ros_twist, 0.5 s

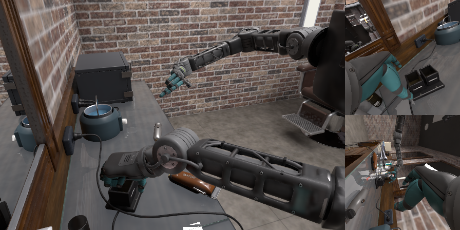R 527 -393 165, 79 42 -45, -18 86 49, 41, tips 15 9 124, 15 85 125, 6 44 74, -10 40 66. L 728 2 100, 14 -29 -95, -89 39 -25, 58, tips 15 3 124, 15 -97 125, 6 -44 75, -10 -40 66. Base. Camera 705 449 509, -21 -86 -46, -97 24 -1

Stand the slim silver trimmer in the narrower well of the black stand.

right_twist: {linear: {x: 0.009, y: -0.019, z: -0.054}, angular: {x: -0.40, y: -0.27, z: 0.62}}
right_gripper: {position: 0.041}
right_thumb: {thumb_x: 0.000, thumb_y: 0.000, thumb_z: 0.000}
right_index: {index_x: 0.000, index_y: 0.000, index_z: 0.000}
right_middle: {middle_x: 0.000, middle_y: 0.000, middle_z: 0.000}
right_ring: {ring_x: 0.000, ring_y: 0.000, ring_z: 0.000}
left_twist: {linear: {x: 0.003, y: -0.004, z: -0.013}, angular: {x: 0.00, y: 0.00, z: 0.00}}
left_gripper: {position: 0.059}
left_thumb: {thumb_x: 0.000, thumb_y: 0.000, thumb_z: 0.000}
left_index: {index_x: 0.000, index_y: 0.000, index_z: 0.000}
left_middle: {middle_x: 0.000, middle_y: 0.000, middle_z: 0.000}
left_ring: {ring_x: 0.000, ring_y: 0.000, ring_z: 0.000}
cmd_vel: {linear: {x: 0.000, y: 0.000}, angular: {z: 0.000}}
